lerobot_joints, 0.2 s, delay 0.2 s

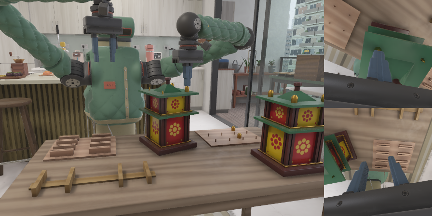R joints 132 32 -113 100 -55 87 46, 720 -83 1108, 0 0 -100, 24 -97 0, 40. L joints 123 50 -107 114 112 -90 -106, 675 219 1018, 2 0 -100, 24 -97 0, 0. Torso joints 460. Camera 1490 -108 1115, -94 26 -22, 27 96 1
{"right_j1.pos": 132.3, "right_j2.pos": 31.8, "right_j3.pos": -112.8, "right_j4.pos": 99.6, "right_j5.pos": -55.4, "right_j6.pos": 86.6, "right_j7.pos": 45.7, "right_grip.pos": 36, "left_j1.pos": 123.1, "left_j2.pos": 50.3, "left_j3.pos": -106.6, "left_j4.pos": 113.6, "left_j5.pos": 111.6, "left_j6.pos": -90.0, "left_j7.pos": -105.8, "left_grip.pos": 0, "t1.pos": 460.4}

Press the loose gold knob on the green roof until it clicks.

{"right_j1.pos": 132.4, "right_j2.pos": 31.7, "right_j3.pos": -112.7, "right_j4.pos": 99.4, "right_j5.pos": -55.3, "right_j6.pos": 86.8, "right_j7.pos": 45.5, "right_grip.pos": 36, "left_j1.pos": 122.7, "left_j2.pos": 50.1, "left_j3.pos": -106.3, "left_j4.pos": 113.5, "left_j5.pos": 112.0, "left_j6.pos": -90.3, "left_j7.pos": -105.8, "left_grip.pos": 0, "t1.pos": 458.5}
